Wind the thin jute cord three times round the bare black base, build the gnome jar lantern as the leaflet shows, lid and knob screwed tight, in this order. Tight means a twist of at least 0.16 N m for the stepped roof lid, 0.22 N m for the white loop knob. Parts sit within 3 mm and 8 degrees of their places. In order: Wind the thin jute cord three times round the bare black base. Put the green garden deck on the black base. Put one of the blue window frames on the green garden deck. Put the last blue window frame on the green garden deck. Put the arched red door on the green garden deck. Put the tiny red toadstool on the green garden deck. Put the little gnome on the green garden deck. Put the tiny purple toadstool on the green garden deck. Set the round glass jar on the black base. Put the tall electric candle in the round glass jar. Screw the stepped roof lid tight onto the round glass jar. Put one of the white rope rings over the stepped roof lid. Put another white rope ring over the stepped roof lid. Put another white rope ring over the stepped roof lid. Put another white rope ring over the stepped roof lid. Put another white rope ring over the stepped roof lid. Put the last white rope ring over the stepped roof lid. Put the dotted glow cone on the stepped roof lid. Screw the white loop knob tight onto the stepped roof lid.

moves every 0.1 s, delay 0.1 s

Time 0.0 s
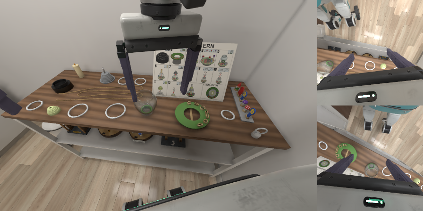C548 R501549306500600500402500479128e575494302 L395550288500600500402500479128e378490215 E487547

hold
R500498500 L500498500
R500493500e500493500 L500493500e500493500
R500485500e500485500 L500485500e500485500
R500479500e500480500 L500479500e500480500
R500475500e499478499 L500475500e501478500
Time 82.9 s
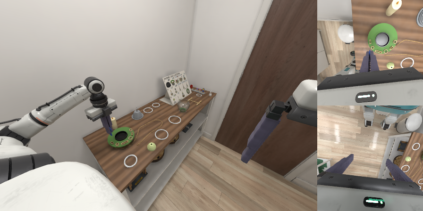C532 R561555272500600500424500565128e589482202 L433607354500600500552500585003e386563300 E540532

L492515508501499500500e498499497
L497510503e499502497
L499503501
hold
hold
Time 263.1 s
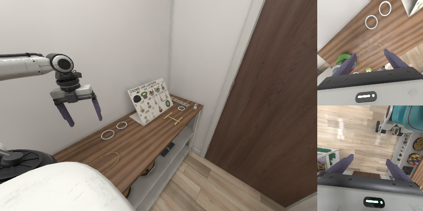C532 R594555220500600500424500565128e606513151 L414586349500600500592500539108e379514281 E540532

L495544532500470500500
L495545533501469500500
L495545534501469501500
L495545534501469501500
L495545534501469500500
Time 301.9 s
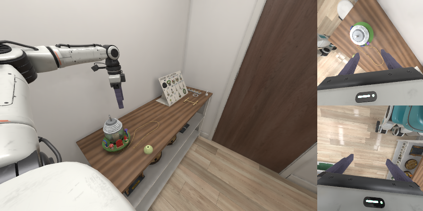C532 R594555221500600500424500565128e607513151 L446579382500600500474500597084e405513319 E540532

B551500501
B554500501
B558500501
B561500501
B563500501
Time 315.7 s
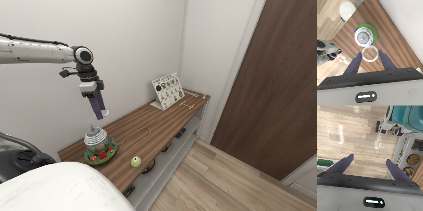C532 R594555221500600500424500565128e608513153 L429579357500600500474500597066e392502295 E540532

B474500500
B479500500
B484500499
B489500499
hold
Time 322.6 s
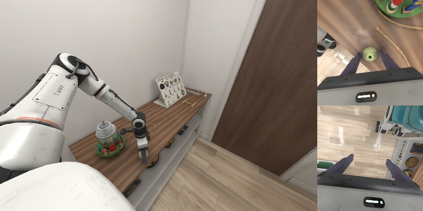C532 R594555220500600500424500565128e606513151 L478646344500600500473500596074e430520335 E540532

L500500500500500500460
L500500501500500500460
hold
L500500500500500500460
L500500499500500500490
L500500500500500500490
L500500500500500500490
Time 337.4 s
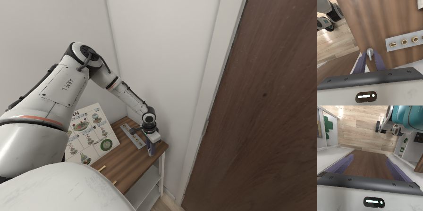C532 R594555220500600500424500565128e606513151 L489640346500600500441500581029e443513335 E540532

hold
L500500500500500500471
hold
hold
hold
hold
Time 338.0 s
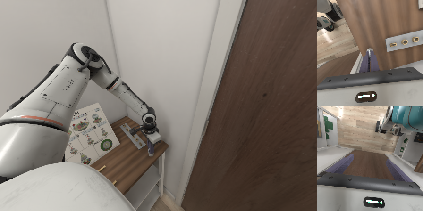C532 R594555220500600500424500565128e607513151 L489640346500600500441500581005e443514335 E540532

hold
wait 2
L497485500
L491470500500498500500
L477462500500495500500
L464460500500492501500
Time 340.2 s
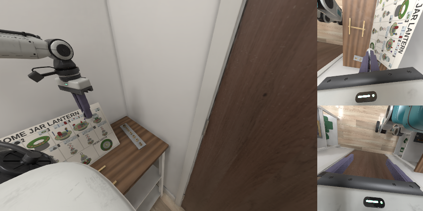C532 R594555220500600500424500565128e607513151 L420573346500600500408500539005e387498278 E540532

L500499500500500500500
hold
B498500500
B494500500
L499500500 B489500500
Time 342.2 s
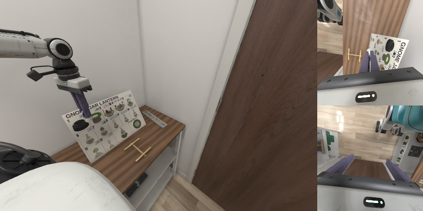C532 R594555220500600500424500565128e606513151 L419573346500600500408500538005e387498278 E540532

B429500498
B428500499
B427500499
B427501498
B426501498
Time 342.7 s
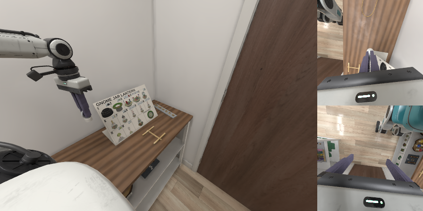C532 R594555220500600500424500565128e606513151 L419573346500600500408500538005e387498278 E540532

B426500498
L500500500 B427500499
B428500499
B429500498
B430500498
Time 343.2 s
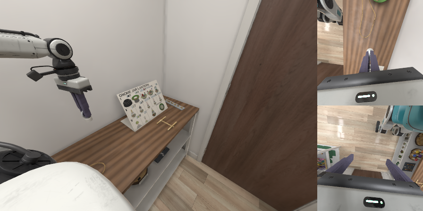C532 R594555221500600500424500565128e606513151 L419573346500600500408500538005e387498278 E540532

B432500498
B434500499
B437500499
B440500499
B443500498
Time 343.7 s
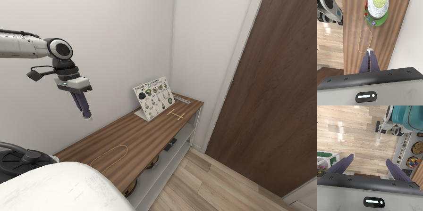C532 R594555221500600500424500565128e607513151 L419573346500600500408500538005e387498278 E540532

B446500499
B450500499
B454500499
B458500499
B462500499
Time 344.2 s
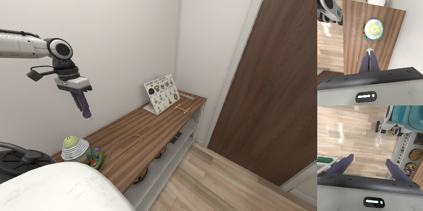C532 R594555221500600500424500565128e607513151 L419573346500600500408500538005e388498278 E540532

B467500499
B472500499
B477500500
B482500500
B487500500
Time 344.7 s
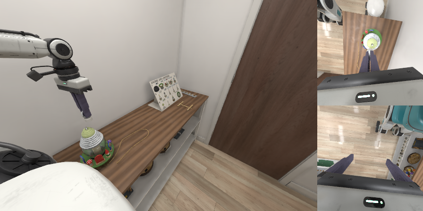C532 R594555221500600500424500565128e607513151 L419573346500600500408500538005e388498278 E540532

B491500500
hold
hold
hold
hold
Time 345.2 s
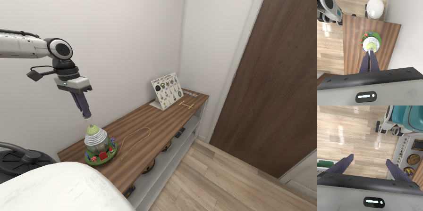C532 R594555221500600500424500565128e607513151 L419573346500600500408500538005e387498278 E540532

hold
L496509500500499500500
L493516501500498500500
L494512501
L498504500500499500500
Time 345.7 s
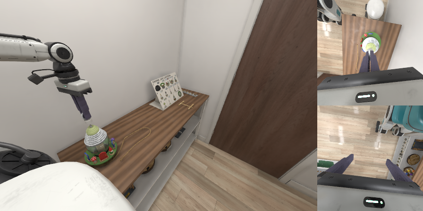C532 R594555220500600500424500565128e606513151 L417577346500600500407500537005e387499278 E540532

hold
hold
hold
L500505501
L500511501
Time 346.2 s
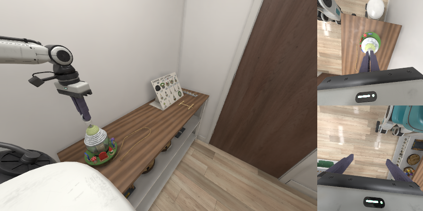C532 R594555220500600500424500565128e606513151 L417578346500600500407500536005e387499278 E540532

L500513501
L500511500501500500500
L500506500
hold
hold
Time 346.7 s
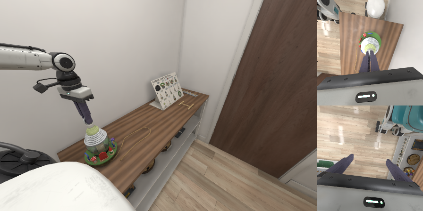C532 R594555220500600500424500565128e606513151 L417583346500600500407500536005e386500279 E540532

L499501500500503500500
L499503500500519500500
L500506500500537500500
L500508500500545500500
L499510500500546500500
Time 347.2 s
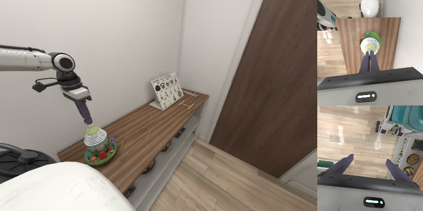C532 R594555221500600500424500565128e606513151 L417583347500600500420500560005e384503280 E540532

L499511500500547500500
L499511500500547500500
L499511500500538500500
L499511500500525500500
L499512500500518501500
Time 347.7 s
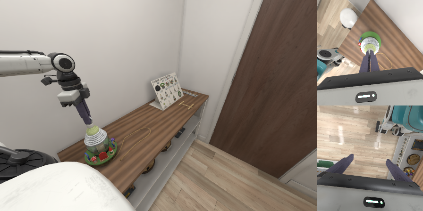C532 R594555221500600500424500565128e606513151 L417583347501600500489500599005e381510281 E540532

L499512500500516501500
L499511500500516500500
L499511501500516500500
L499512501500523501500
L499512500500536501500
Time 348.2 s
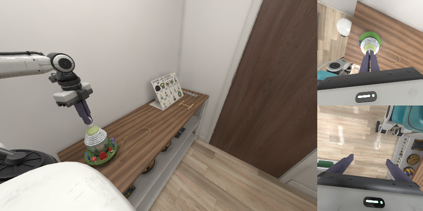C532 R594555221500600500424500565128e606513151 L417583347501600501520499598005e380512281 E540532

L499511501500544500500
L499511501500546500500
L499512501500547501500
L499511501500547501500
L499511501500547500500
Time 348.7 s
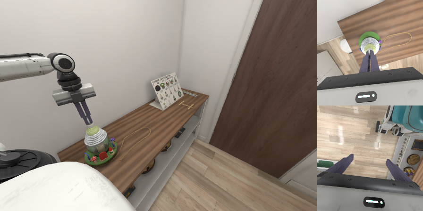C532 R594555221500600500424500565128e606513152 L417583347500600500583500556005e379517282 E540532

L499511501500547500500
L499512501500542500540
L499512501500525500540
L500511502500509500540
L500511502500502500540
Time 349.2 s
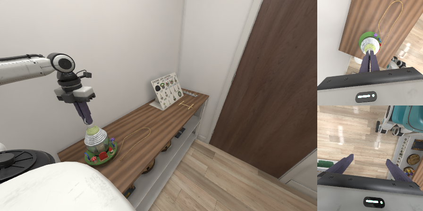C532 R594555221500600500424500565128e606513151 L417583347500600500599500487005e378520283 E540532

L499511501500501500539
L498511500
hold
hold
L500509500499498499500
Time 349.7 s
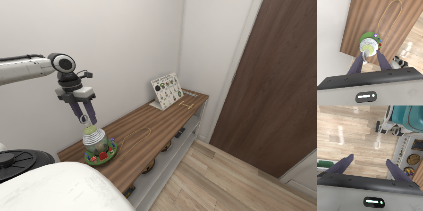C532 R594555221500600500424500565128e606513151 L417583347499600501599501485049e378520283 E540532

L500506500499493498500
L499503500499488498500
L499501500499485498500
L500500500499484499500
L501498500500484499500
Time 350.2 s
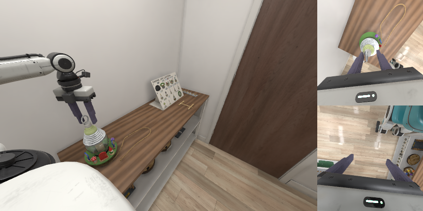C532 R594555220500600500424500565128e607513151 L417583346500600500600500501050e378519282 E540532

L501499500500484500500
L500500500500480500500
L500500500500469500500
L500500500500459500500
L500500500500455500500
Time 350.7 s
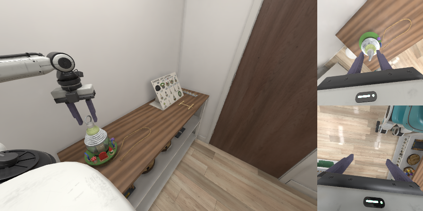C532 R594555220500600500424500565128e607513151 L417583346500600500591500540050e379517281 E540532

L500500500500454500500
L500501500500463500500
L500501500500476500500
L500500500500483500500
L500500500500484500500
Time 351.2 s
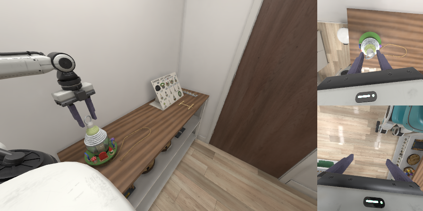C532 R594555220500600500424500565128e606513151 L417583346500600500543500590050e380513281 E540532

L500500501500485499500
L500500501500485499500
L500500500500483500500
L500500500500473500500
L500500499500462500500
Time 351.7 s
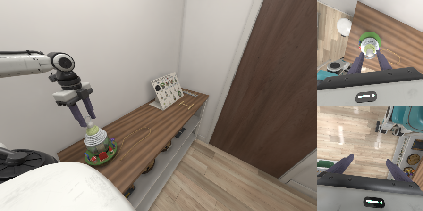C532 R594555220500600500424500565128e607513151 L417583347500600500513500599050e381511281 E540532

L500500500500464500500
L500500500500475500500
L500500500500482500500
L500501500500485500500
L500500500500485500500
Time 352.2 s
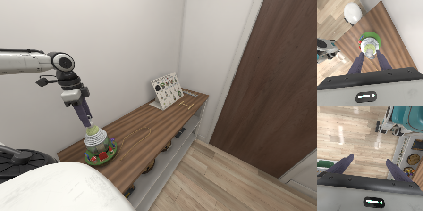C532 R594555220500600500424500565128e607513151 L417583346500600500459500591050e382507280 E540532

L500500500500485500500
L500500500500484500500
L500500500500475500500
L500500500500462500500
L500500500500456499500
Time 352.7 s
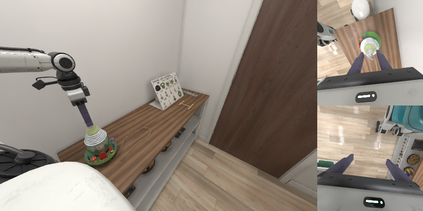C532 R594555220500600500424500565128e607513151 L417583347500600500430500572050e384505280 E540532

L500500500500455499500
L500500500500458500500
L500500500500469500500
L500500500500480500500
L500501500500484500500
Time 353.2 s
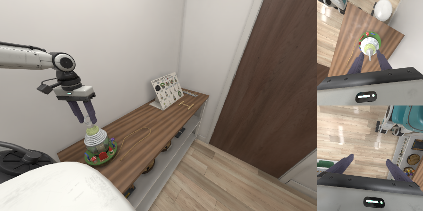C532 R594555220500600500424500565128e606513151 L417583347500600501400500504050e387498279 E540532

L500500500500485499500
L500500500500485499500
L500500500500485500500
L500500500500479500500
L500500500500467500500
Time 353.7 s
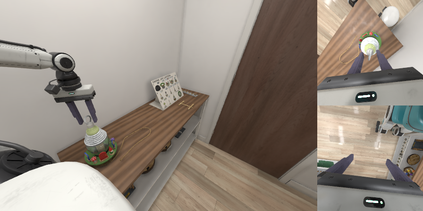C532 R594555220500600500424500565128e607513151 L417583347500600500403500475050e389496279 E540532

L500500500500458500500
L500500500500455500500
L500500500500455500500
L500500500500465499500
L500500500500477499500
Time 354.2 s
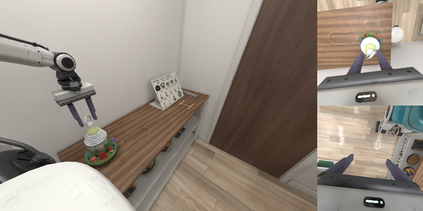C532 R594555220500600500424500565128e606513151 L417583347500600500447500415050e395488280 E540532

L500500500500483500500
L500500500500485500500
L500500500500485500500
L500500500500485500500
L500500500500483500500
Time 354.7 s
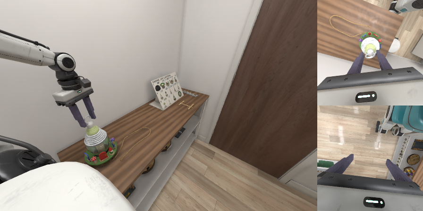C532 R594555220500600500424500565128e606513151 L417583347500600500481500402050e399485280 E540532

L500500500500472500500
L500500500500461500500
L500500500500455499500
L500500500500454499500
L500500500500463500500
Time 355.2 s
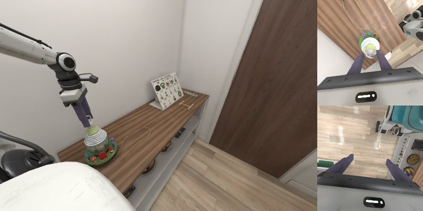C532 R594555220500600500424500565128e606513151 L417583347500600500539500408050e406480281 E540532

L500500500500482500500
L500500500500496500500
hold
hold
L500500500500500500500e486509496
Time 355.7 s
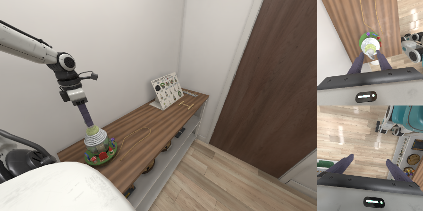C532 R594555220500600500424500565128e607513151 L417583347500600500567500426050e408478282 E540532

Le475517494
Le473521495
Le474522496
Le474525497
Le475527498
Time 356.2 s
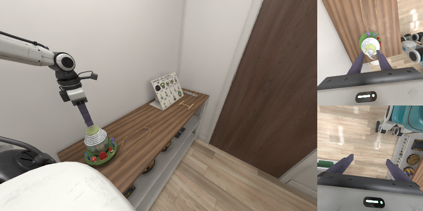C532 R594555220500600500424500565128e606513151 L417583347500600500567500426050e397487280 E540532

Le477528499
Le482524500
hold
hold
L500500500500500500460
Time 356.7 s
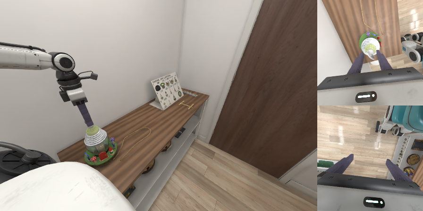C532 R594555220500600500424500565128e607513151 L417583347500600500567500426050e387499279 E540532

L500500500500500500460
L500500500500500500460
hold
L500500500500500500460
L500500500500500500474
hold
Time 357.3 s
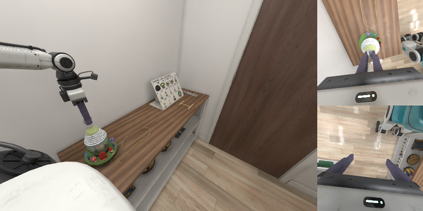C532 R594555220500600500424500565128e606513151 L417583347500600500567500426009e387499279 E540532

L500501500
L500504500
L500506500
L499509500
L499510501
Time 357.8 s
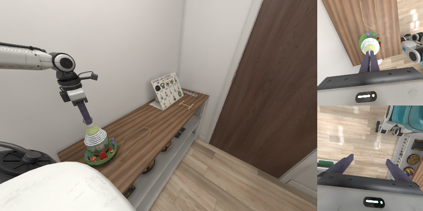C532 R594555221500600500424500565128e606513151 L417583347500600500567500426005e387499280 E540532

L499511501
hold
L499512500500501500500
L499512500500516500500
L499512501500535500500
L499512501500545500500
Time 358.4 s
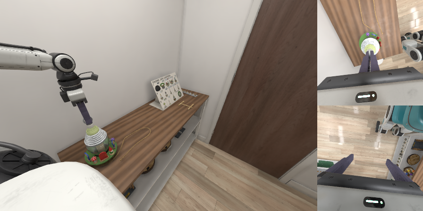C532 R594555221500600500424500565128e606513151 L417583347500600501560500420005e386500280 E540532

L499512501500547500500
L499512501500547501500
L499512501500548501500
L498511501500548500500
L498512501500548501500
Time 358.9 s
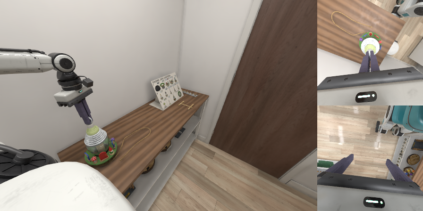C532 R594555221500600500424500565128e606513151 L417583347501600500479500402005e382507281 E540532

L499512501500547501500
L499512502500547501500
L499512502500548500500
L499511502501548500500
L499512502501548500500
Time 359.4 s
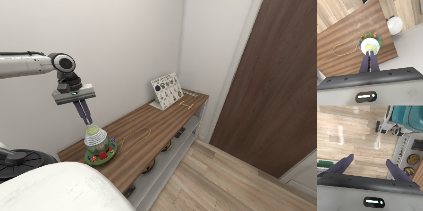C532 R594555221500600500424500565128e606513152 L417583347501600500411500454005e380513282 E540532

L499512502501548500500
L499511502500547500500
L500512502500547500500
L500512502500548500500
L500512502500548500500
